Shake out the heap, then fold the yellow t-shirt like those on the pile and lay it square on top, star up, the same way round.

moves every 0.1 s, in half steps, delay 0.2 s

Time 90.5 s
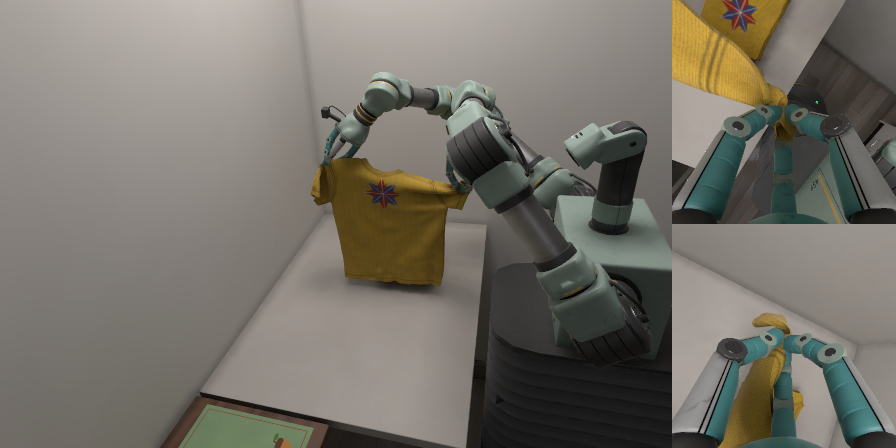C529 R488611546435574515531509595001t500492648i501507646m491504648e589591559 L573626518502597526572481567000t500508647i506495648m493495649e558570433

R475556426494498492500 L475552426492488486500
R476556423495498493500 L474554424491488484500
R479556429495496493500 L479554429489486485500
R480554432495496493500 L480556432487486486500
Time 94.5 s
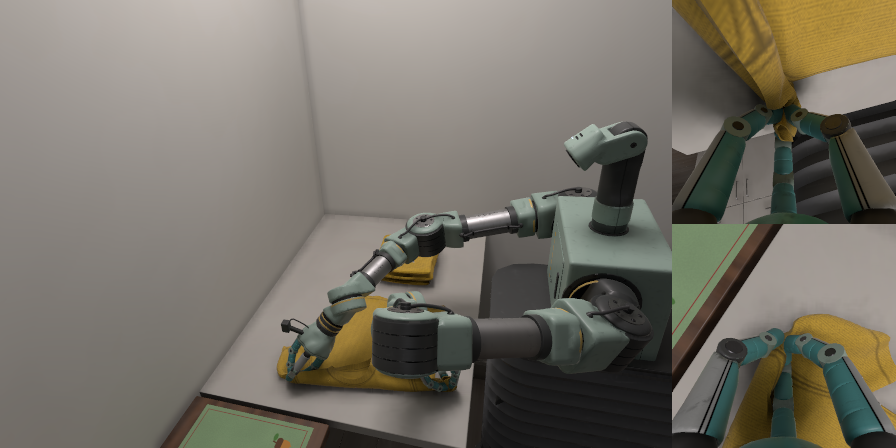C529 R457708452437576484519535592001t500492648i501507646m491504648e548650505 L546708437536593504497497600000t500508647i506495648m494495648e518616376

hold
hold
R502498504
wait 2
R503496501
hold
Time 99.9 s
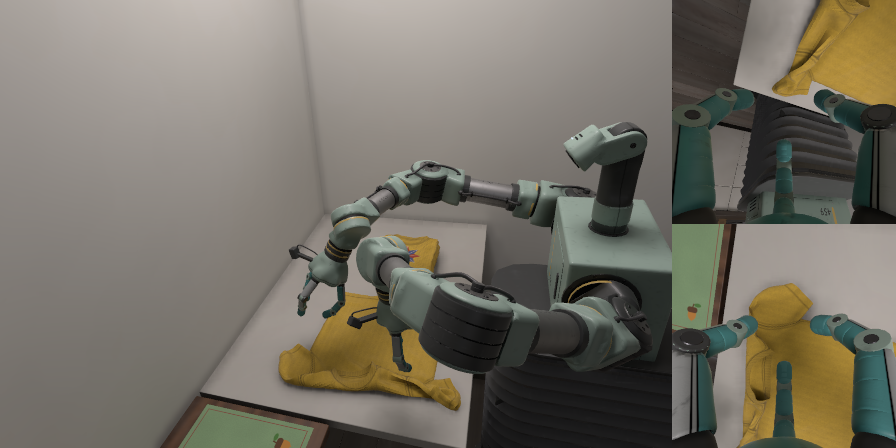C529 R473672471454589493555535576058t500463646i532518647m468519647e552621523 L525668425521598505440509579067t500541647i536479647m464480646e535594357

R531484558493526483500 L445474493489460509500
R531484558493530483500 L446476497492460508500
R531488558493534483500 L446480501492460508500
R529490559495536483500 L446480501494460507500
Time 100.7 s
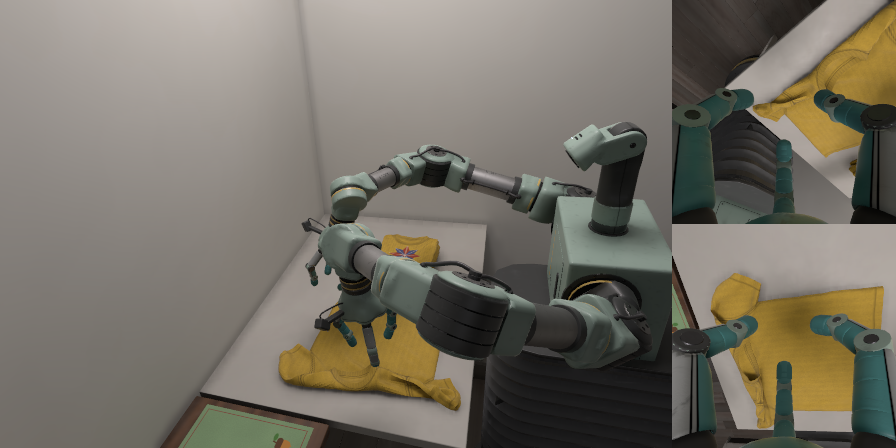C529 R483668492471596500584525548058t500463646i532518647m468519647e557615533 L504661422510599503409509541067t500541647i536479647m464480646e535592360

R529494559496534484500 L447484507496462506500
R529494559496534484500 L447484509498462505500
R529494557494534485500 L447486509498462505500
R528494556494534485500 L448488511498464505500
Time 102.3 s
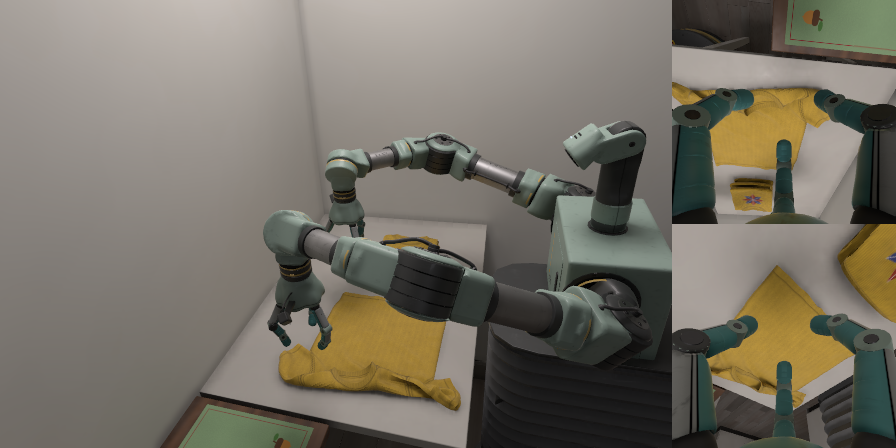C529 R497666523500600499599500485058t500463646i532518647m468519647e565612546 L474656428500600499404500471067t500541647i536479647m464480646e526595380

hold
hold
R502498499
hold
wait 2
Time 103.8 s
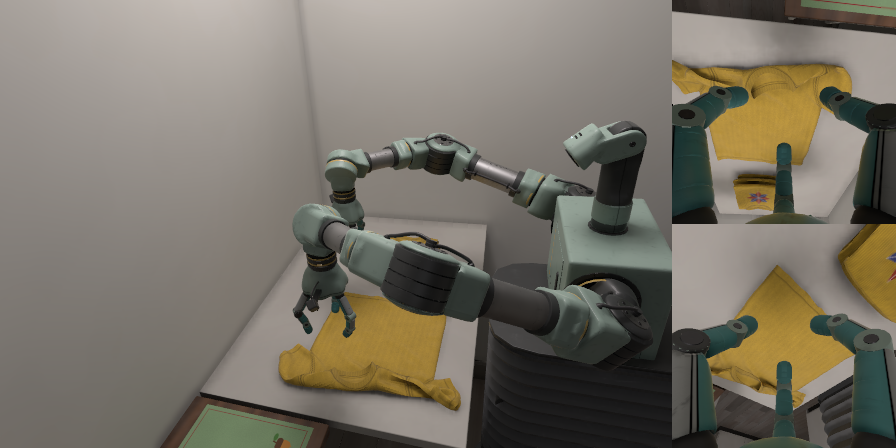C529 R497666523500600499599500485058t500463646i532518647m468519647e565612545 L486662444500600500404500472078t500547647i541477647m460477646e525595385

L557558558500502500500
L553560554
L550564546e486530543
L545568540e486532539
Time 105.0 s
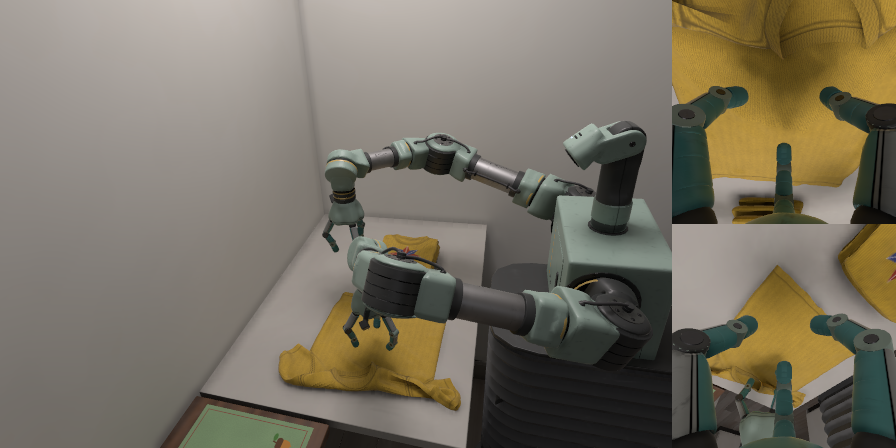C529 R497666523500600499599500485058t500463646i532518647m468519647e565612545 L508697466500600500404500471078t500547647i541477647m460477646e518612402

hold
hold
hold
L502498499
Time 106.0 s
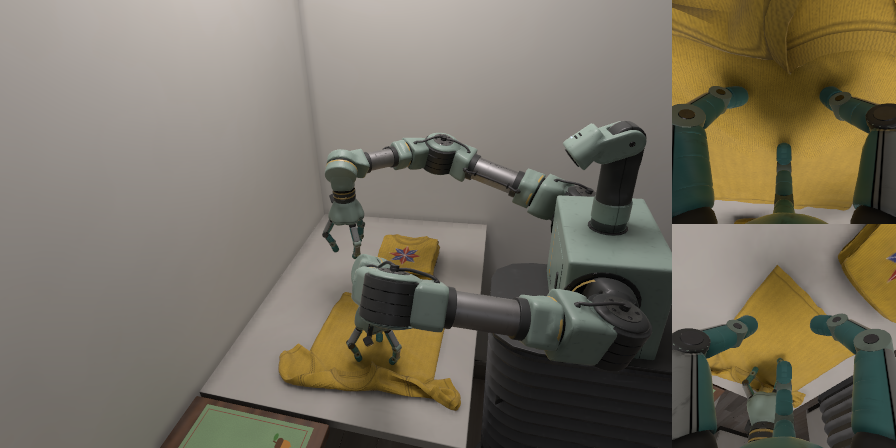C529 R497666523500600499599500485058t500463646i532518647m468519647e565612545 L509708466500600500405500470078t500547647i541477647m460477646e516618403

L498498479
L496498469501498502500
L494496466
L493496464
L493496462
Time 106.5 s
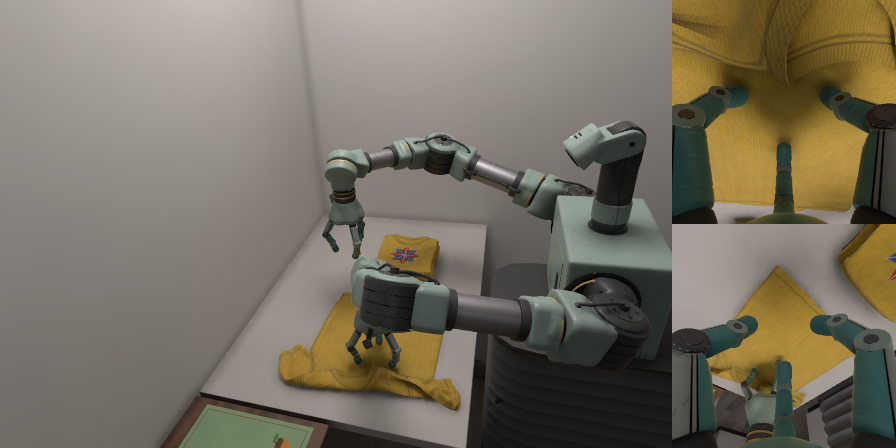C529 R497666523500600499599500485058t500463646i532518647m468519647e565612545 L509708463500600500405500470078t500547647i541477647m460477646e516618400

L494498461
L494498459
L493498457
L493498457
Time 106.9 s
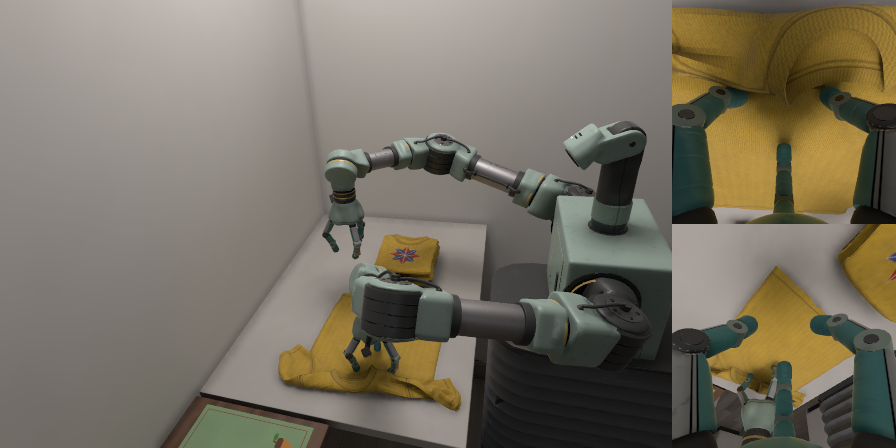C529 R497666523500600499599500485058t500463646i532518647m468519647e565612545 L507708457500600500405500469078t500547647i541477647m460477646e516617394

L493498457
L493496457
L494496455
L494498455
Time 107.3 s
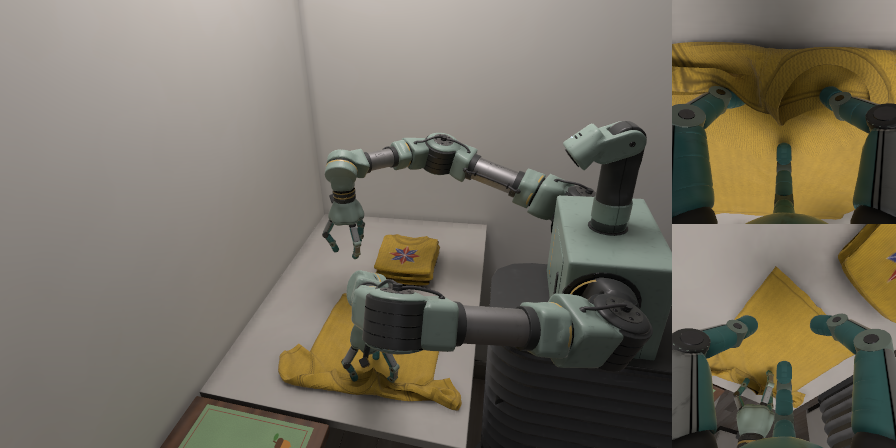C529 R497666523500600499599500485058t500463646i532518647m468519647e565612545 L506708450500600501405500469078t500547647i541476647m460477646e516617387

L494498455
L492498456e506496469
L492496456
L492496456
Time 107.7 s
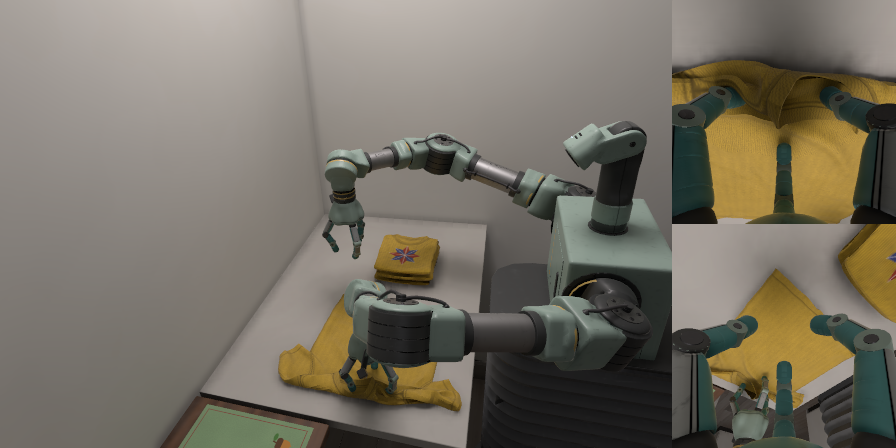C529 R497666523500600499599500485058t500463646i532518647m468519647e565612545 L504708442500600500405500469078t500547647i541476647m460477646e517617380

L495496458e506512463
L495498458e505524456
L496498460
L494498461
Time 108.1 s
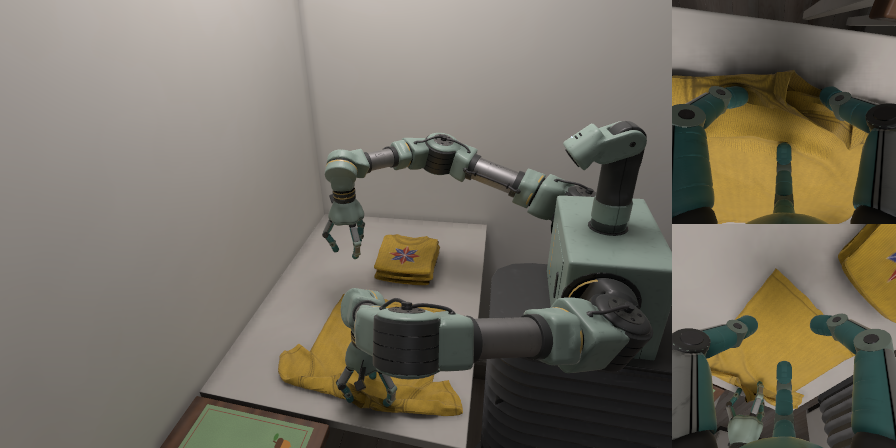C529 R497666523500600499599500485058t500463646i532518647m468519647e565612545 L503708434500600500405500469078t500547647i541476647m460477646e519616374

L495496463
L494496466
L495496467
L496498471
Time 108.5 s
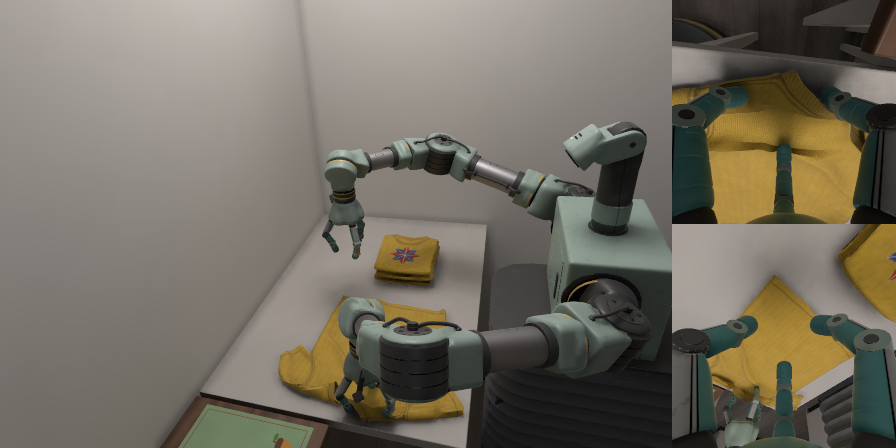C529 R497666523500600499599500485058t500463646i532518647m468519647e565612545 L502708427500600501405500469078t500547647i541476647m459477646e521618366

L498498479
hold
L501496497
hold
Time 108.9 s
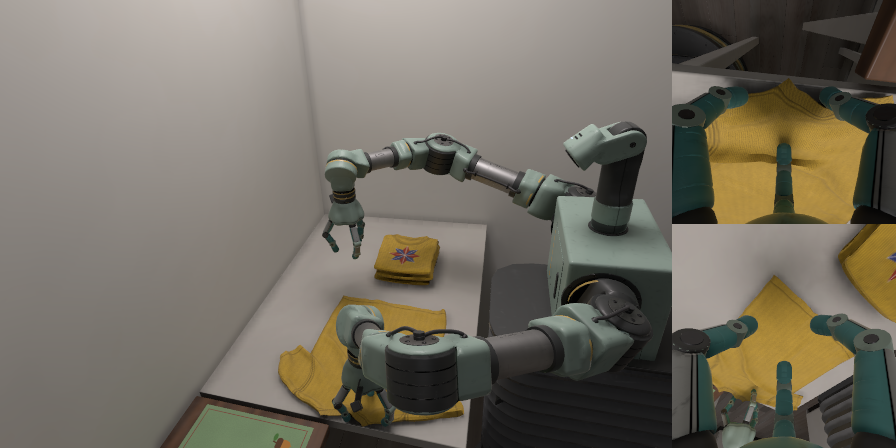C529 R497666523500600499599500485058t500463646i532518647m468519647e565612545 L501708423500600500405500469078t500547647i541476647m459477646e522618362

hold
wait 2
L503496503
hold
hold
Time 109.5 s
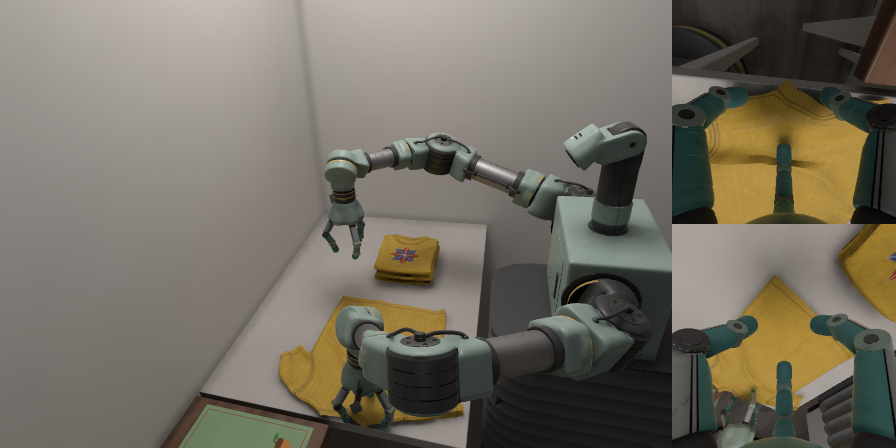C529 R497666523500600499599500485058t500463646i532518647m468519647e565612545 L500708422500600500405500469078t500547647i541476647m459477646e522618362

hold
hold
L502472499t500508500i507496500m493496500
L501448497t500509500i508496500m492495500
L498424496
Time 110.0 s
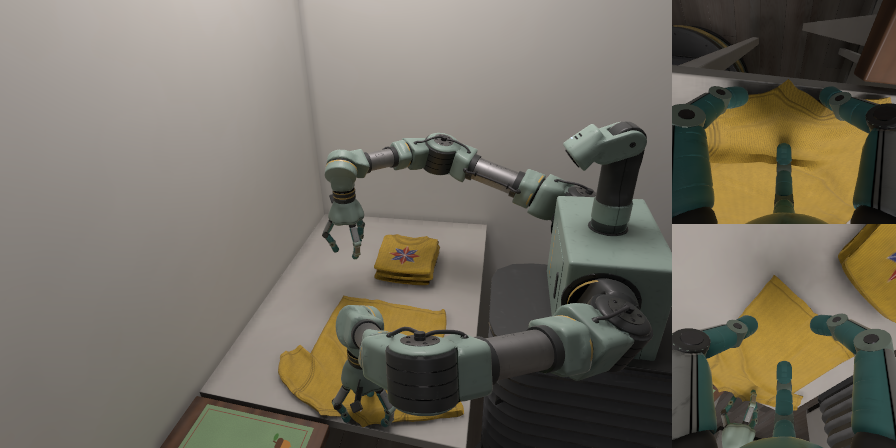C529 R497666523500600499599500485058t500463646i532518647m468519647e565612545 L501708422500600500405500469079t500547647i541476647m459476646e522618362

L498418496m497498500
L495412498499502498500
L490410498499504498500
L483410501500506500500
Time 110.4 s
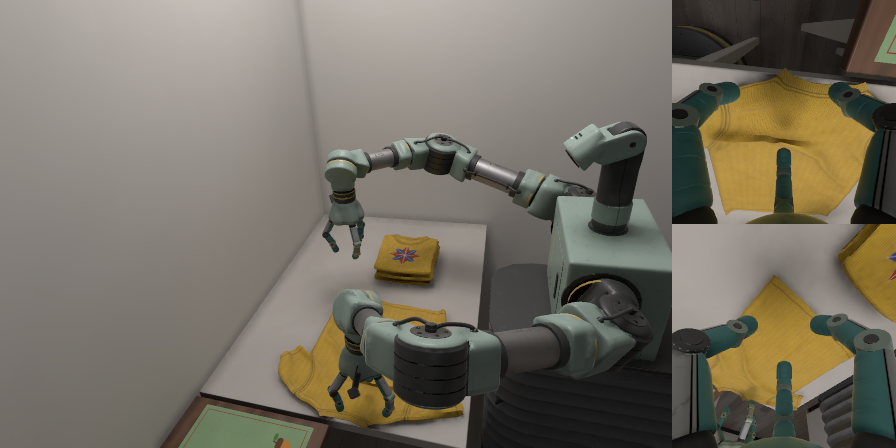C529 R497666523500600500599500485058t500463646i532518647m468519647e565612545 L500698422499600501405500469095t500556647i548473647m452472646e525613360

L476408506498506501500e512452519
L467408510498506501500e508452529
L459408511498506501500e505456537
L452412514500506500500e502462540
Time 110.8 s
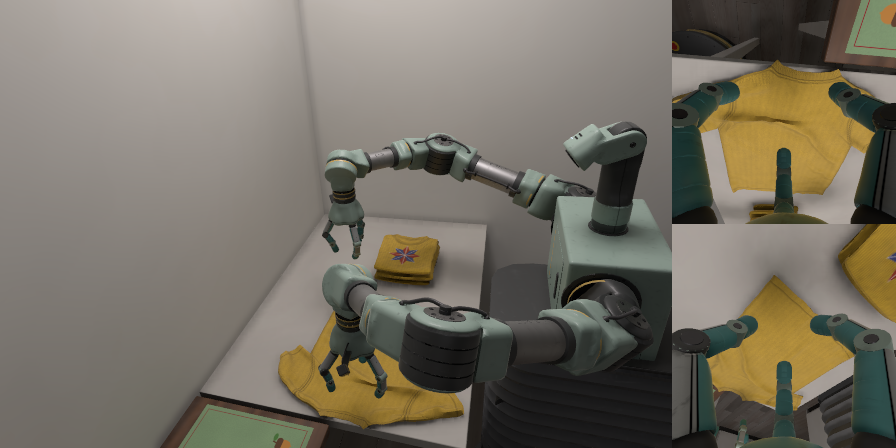C529 R497666523500600500599500485058t500463646i532518647m468519647e565612545 L496681422500600500404500473096t500556647i548472647m452472647e528605360

L448416516500506500500
L444422517500506500500
L442428518500506500500
L442434518500506500500
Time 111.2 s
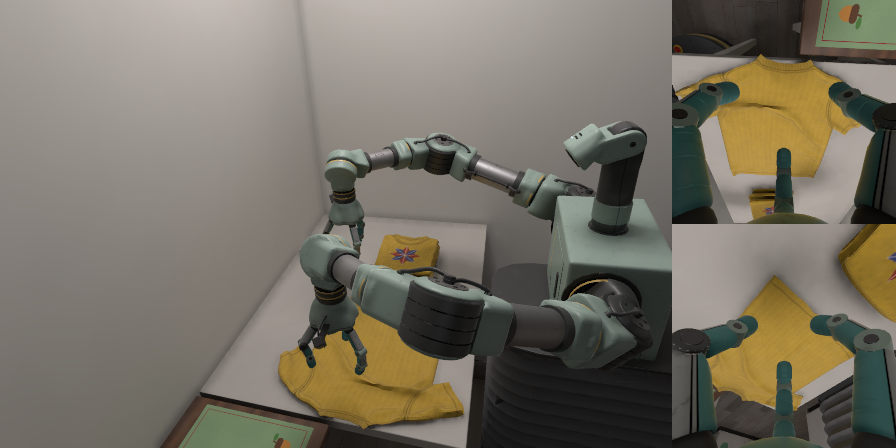C529 R497666523500600500599500485058t500463646i532518647m468519647e565612545 L488666424500600500403500476096t500556647i548472647m452472647e529598366

L446442516
L466460512
L485480506
hold
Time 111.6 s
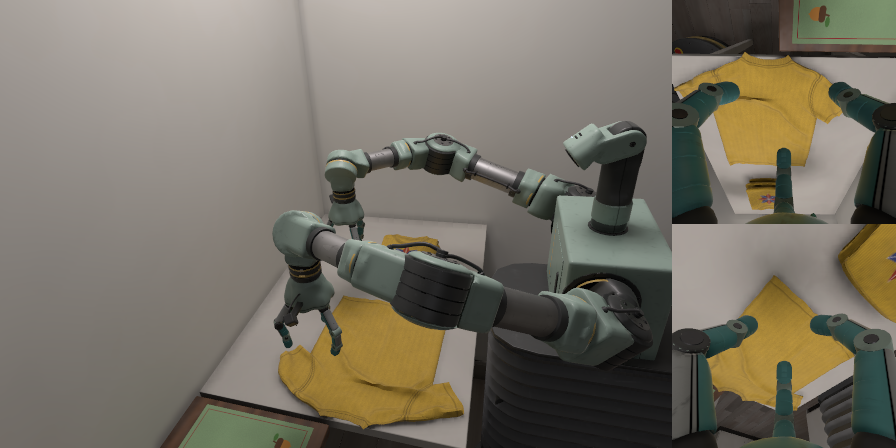C529 R497666523500600499599500485058t500463646i532518647m468519647e565612545 L477655427500600500402500479096t500556647i548472647m452472647e528594375

L502496499
hold
Rt500504500i496498500m504497500 L501498502t500495500i497502500m504502500
R500504500t500511500i490494500m510494500 L496508510500498500500t500488500i490506500m510506500
R498512501500502500500t500507498i490495497m510494497 L488520518500496500500t500488500m510506500
R496518500502504499500t500501500i498499500m502499500 L485530526500492500500t500489500i490506500m510506500
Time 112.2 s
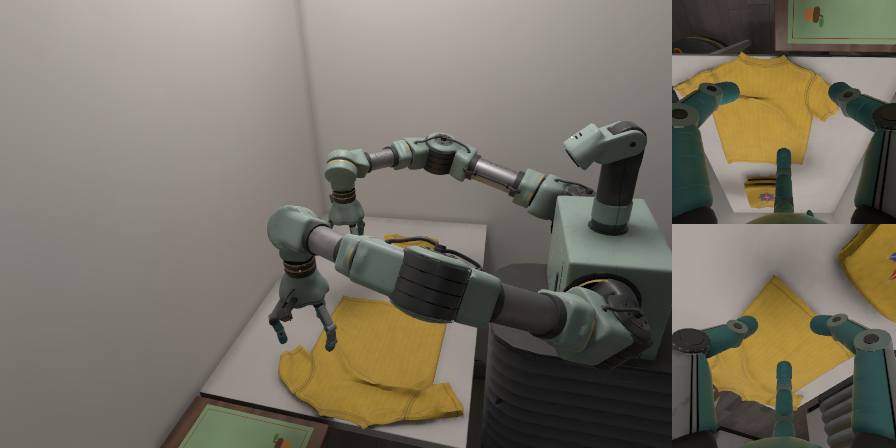C529 R497666523500600499599500485057t500464646i532518647m468518647e565612545 L476654427500600500402500479094t500555647i548473647m452472647e528593378

R494522500501506497500t500501500i498499499m502499499 L481534527500490500500t500488500i489506500m510506500
R493522499499506498500t500513496i485491494m515491494 L480536530501490502500t500488500i489506500m510506500
R494524500499506498500t500501501i499499501m502499501 L480538530501490502500t500489500i489506500m510506500
R494526500500508500500t500501500i498499500m502499500 L478542531499488503500t500494500i495503500m504503500
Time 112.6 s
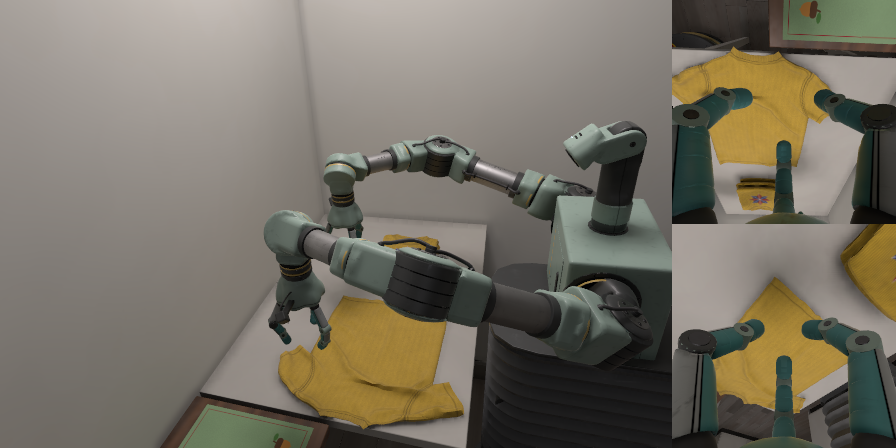C529 R496669523501600500599499483042t500470646i525514646m476514646e564614544 L473658431500600500403500475065t500539647i536480647m464479647e525596382

R493530499500508500500t500510497i489494495m512493495 L478544531498488501500t500496500i495502500m504503500
R493532499499508498500t500500501i503502502m496502502 L478546531500486500500t500497499i496502499m503502499
R493534499499506498500m494504503 L478548531500488500500t500493498i491505497m508504498
R496536500501506497500i509505504 L479548528501486502500t500501500i499501500m502501500
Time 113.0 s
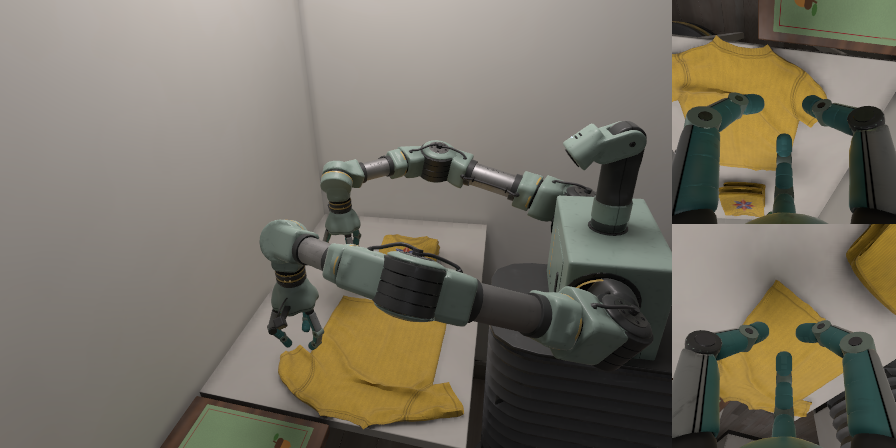C529 R495674523502600500598498479024t500477645i517510644m484509644e562617543 L469666436500600500405500469045t500529647i526485647m473485647e522601388

R496536500501506497500 L479550528501488502500t500502501
R496536500499508498500 L480550526501486502500
R497540497499508498500m499500500 L480552526500486500500t500501500
R497540499499508498500 L482552523500486500500i501499500
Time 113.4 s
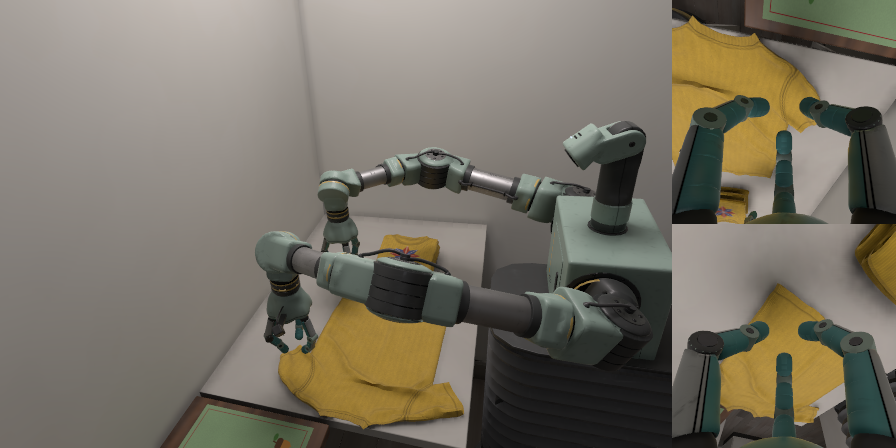C529 R493680522503600499597497476033t500475646i521512646m479513647e560621541 L465674440500600500407500462036t500526646i521488646m477487646e519608395

R497540499500506500500 L482554523500488500500
R499540498500506500500 L483552520501490502500
R501540497500506500500 L484552520501490502500
R501540497499506498500 L487550516
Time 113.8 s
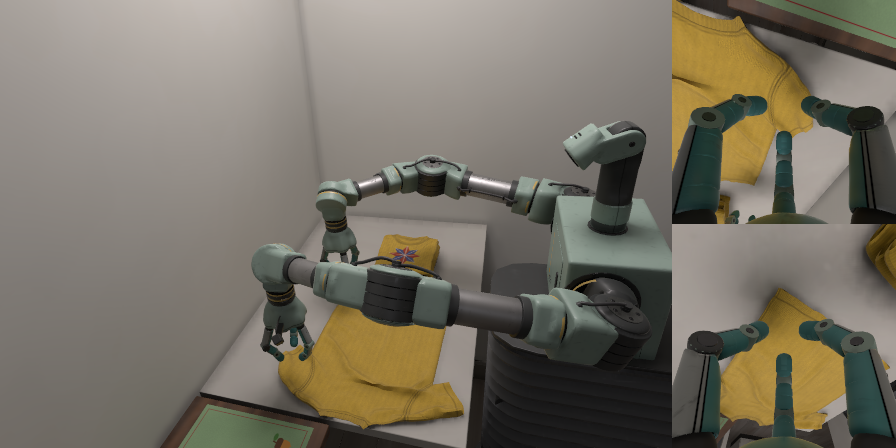C529 R492688522504600499596495471035t500474647i522513647m478513647e558626540 L461684445500600500411500454040t500528646i524486647m476486646e517616402

R500540500499506498500 L487550516498494501500
R500542500499506498500 L488548514
R501540497501506497500 L490546513500496500500
R501538497 L493544509
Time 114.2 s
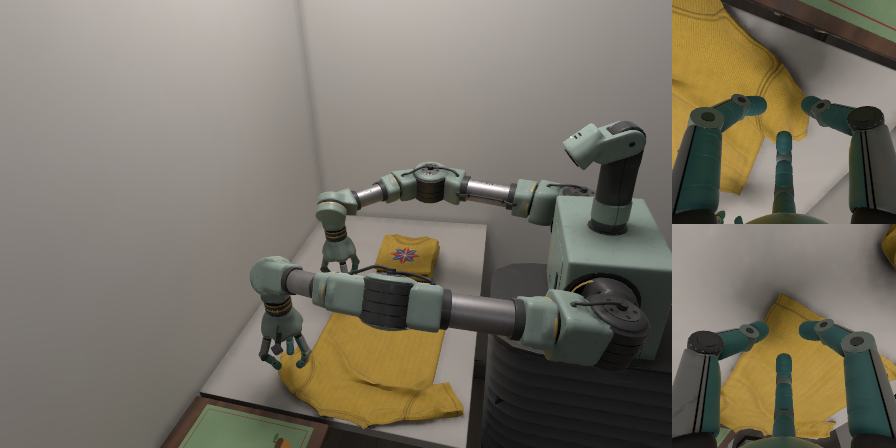C529 R491695522505600498594495467035t500474647i522513647m478513647e557630539 L457693449500600500413500450040t500528646i524486647m476486646e515624408

R503534497500504500500 L494538507501496502500
R504522498500504500500 L500526504
hold
hold
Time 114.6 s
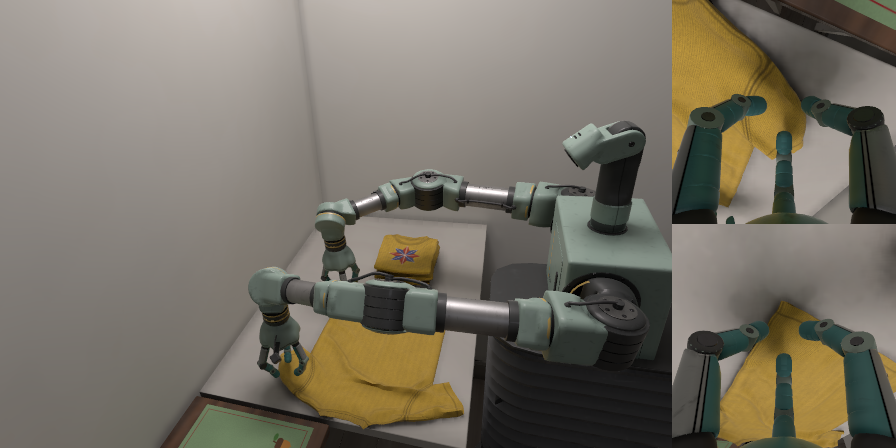C529 R491702522506600499593493465035t500474647i522513647m478513647e556635538 L455702451500600500414500448040t500528646i524486647m476486646e516632415

hold
hold
hold
hold
L507498497
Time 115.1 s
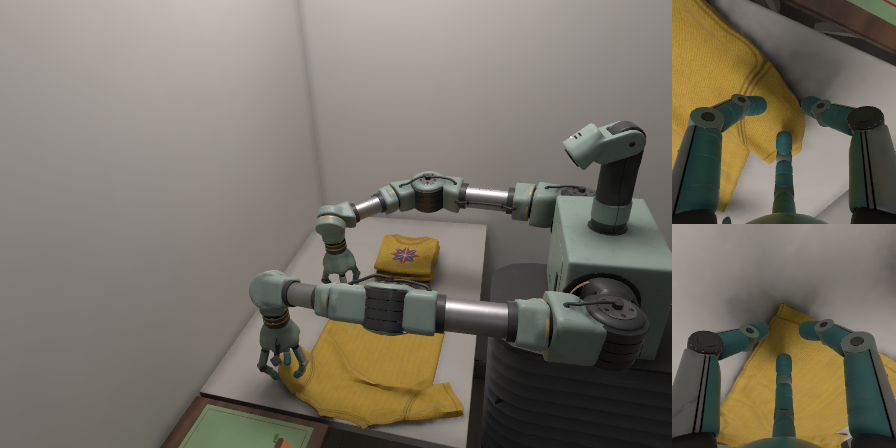C529 R491704522507600498593493464035t500474647i522513647m478513647e556636538 L454703451500600500415500448040t500528646i524486647m476486646e516634416

L510498493
hold
hold
L507496497
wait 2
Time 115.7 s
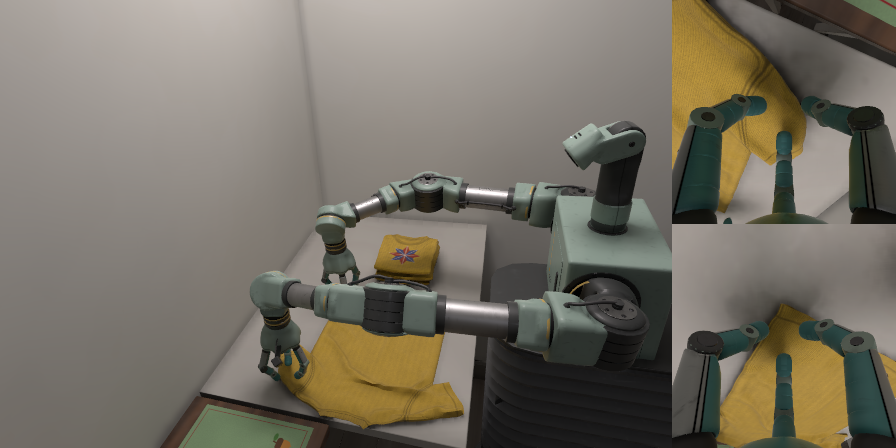C529 R491704522507600498593493464035t500474647i522513647m478513647e556636538 L455704451500600500415500448040t500528646i524486647m476486646e515633415

R504504498 L506502500
R504512498 L506510500
R506518498 L506518500
R506520498 L506520500
R506520498 L508520499
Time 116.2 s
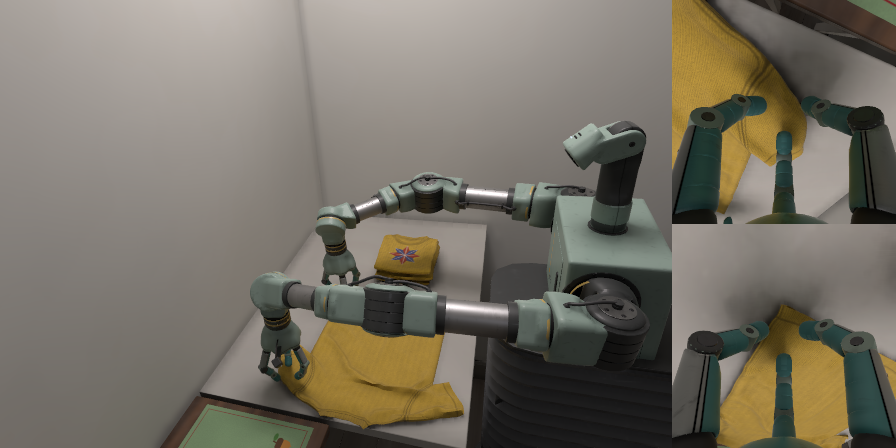C529 R491705522506600498593493464035t500474647i522513647m478513647e556637538 L455705451500600500415500448040t500528646i524486647m476486646e515633415

R506518498 L508518499
R504512498
L507504497
hold
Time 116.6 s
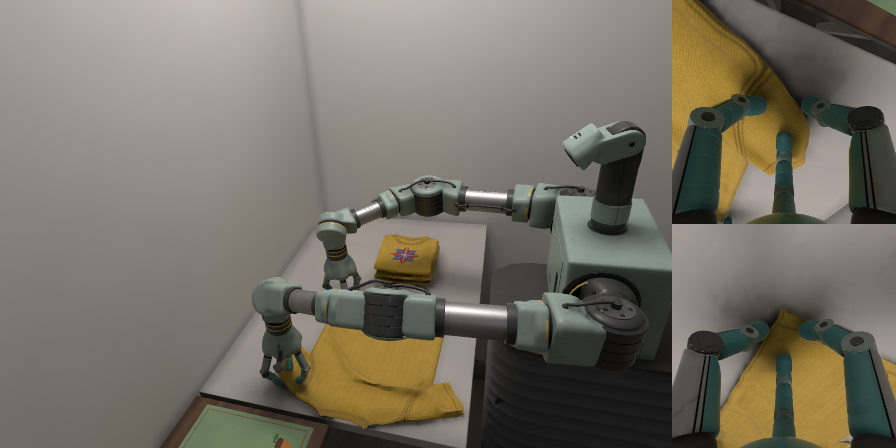C529 R491709522507600498593493463035t500474647i522513647m478513647e556639538 L455709451500600500415500448040t500528646i524486647m476486646e515636415

hold
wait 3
R504498500 L506498498
R504500500 L506500498
R504502500 L506502500
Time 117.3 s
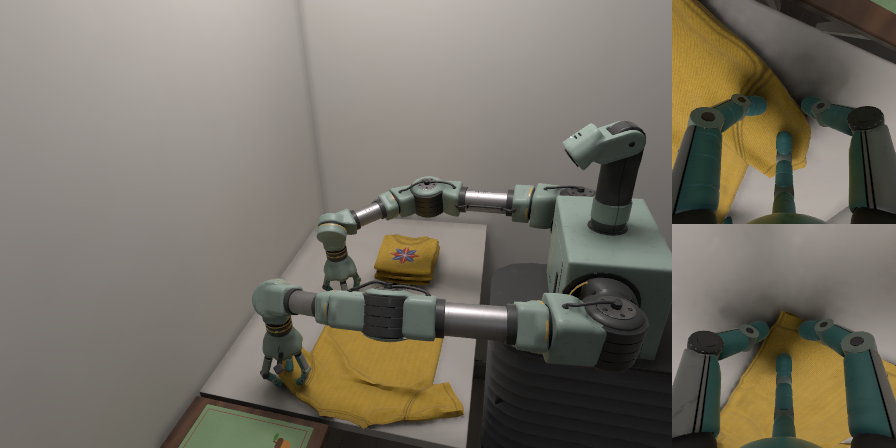C529 R491710521507600498593493464035t500474647i522513647m478513647e556640538 L455709451500600500415500448040t500528646i524486647m476486646e515636415

R504504498 L506504500
R504506498
hold
L507500497
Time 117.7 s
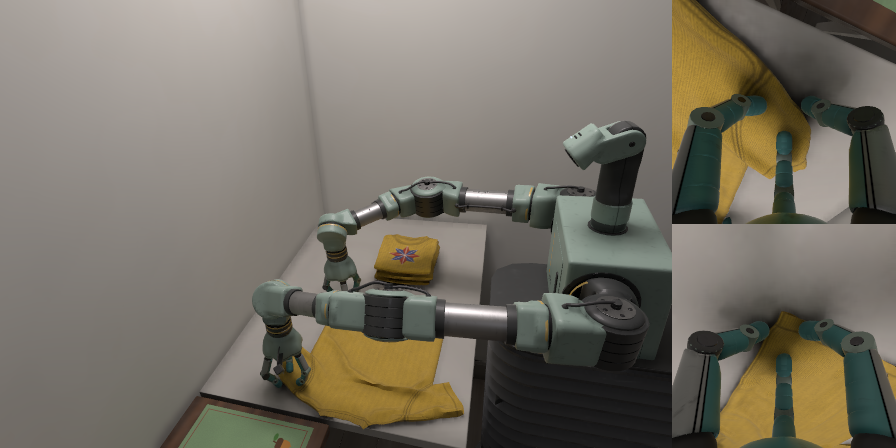C529 R491710522506600498593493464035t500475646i522513647m478513647e556640538 L455710451500600500415500448040t500528646i524486647m476486646e515637416

R506504498 L506502498
L506502498m500499500
Rt500499501
Rt500499501
